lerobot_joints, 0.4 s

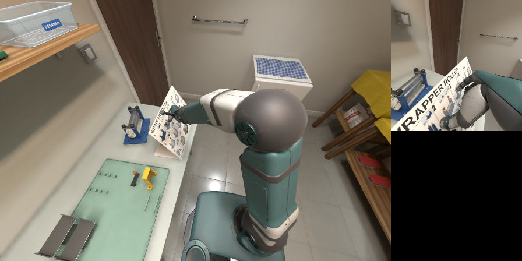R joints -45 20 115 -5 49, 459 446 258, -8 57 -82, 99 13 0, 47, tips 15 4 124, 15 89 125, 7 44 74. Torso joints 660. Base. Camera 13 189 803, 59 13 -80, 21 -98 0
{"j1.pos": -44.8, "j2.pos": 20.5, "j3.pos": 115.2, "j4.pos": -4.6, "j5.pos": 49.4, "grip.pos": 49, "thumb_x.pos": 15.2, "thumb_y.pos": 4.4, "thumb_z.pos": 124.4, "index_x.pos": 15.2, "index_y.pos": 89.5, "index_z.pos": 125.3, "middle_x.pos": 6.6, "middle_y.pos": 43.7, "middle_z.pos": 74.0, "t1.pos": 660.1, "forward.pos": 0.0, "left.pos": 0.0, "turn_left.pos": 0.0}

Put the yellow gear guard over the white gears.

{"j1.pos": -44.8, "j2.pos": 20.6, "j3.pos": 115.1, "j4.pos": -4.6, "j5.pos": 49.5, "grip.pos": 49, "thumb_x.pos": 15.7, "thumb_y.pos": 4.6, "thumb_z.pos": 124.3, "index_x.pos": 15.3, "index_y.pos": 89.7, "index_z.pos": 125.3, "middle_x.pos": 6.6, "middle_y.pos": 43.7, "middle_z.pos": 74.2, "t1.pos": 660.1, "forward.pos": -111.7, "left.pos": -0.2, "turn_left.pos": 0.3}
